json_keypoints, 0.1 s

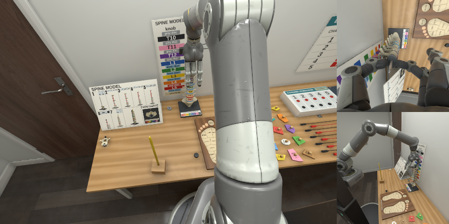R 422 -599 333, 8 -10 -99, -53 84 -13, 20, tips 0 -25 158, 30 96 176, 0 19 160, -30 94 176. Base. Camera 156 71 858, 35 -53 -77, -88 -47 -8
{"arm": {"points": [412.9, -587.2, 451.6, 432.7, -616.4, 335.2, 411.3, -582.5, 330.0], "thumb": [0.0, -25.1, 157.8], "index": [30.3, 96.0, 176.1], "middle": [0.0, 18.7, 159.5], "ring": [-30.3, 94.1, 175.8]}, "base": [0.0, 0.0, 0.000]}

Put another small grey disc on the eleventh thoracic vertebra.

{"arm": {"points": [414.3, -588.0, 450.5, 430.0, -610.9, 333.0, 416.6, -589.5, 329.8], "thumb": [0.0, -24.1, 157.8], "index": [30.3, 96.2, 176.1], "middle": [0.0, 17.7, 159.5]}, "base": [-0.2, 0.0, 0.000]}
